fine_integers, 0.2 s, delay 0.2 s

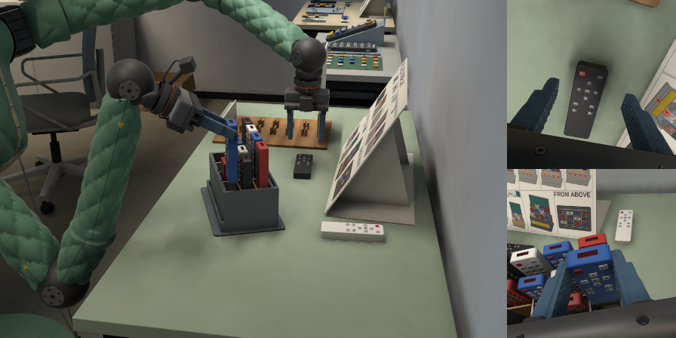R 745 -172 219, 82 27 -50, 32 -95 1, 42. L 887 202 78, 0 0 -100, 100 -2 0, 68. Base. Camera 937 -1290 617, -11 91 -39, 99 12 0
74493,-17166,21906,-25569,-4207,-14810,4199,88737,20211,7772,22412,22004,-27,6801,0,0,0

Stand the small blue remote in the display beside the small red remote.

74502,-17231,18998,-25499,-4254,-14669,3222,88735,20224,7773,22420,22012,-2,6801,-1,-6,-1
